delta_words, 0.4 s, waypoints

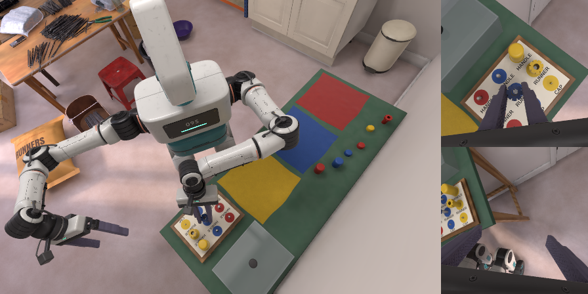R -460 792 69, 40 92 -7, -90 37 -24, 128. L -140 843 137, 3 94 -34, -100 0 -7, 29. Base. Camera 1702, -9 89 45, 100 10 0

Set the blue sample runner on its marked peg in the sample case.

R right 0 tipaway 1 tipleft 1 L down 9 close 7 B500500500
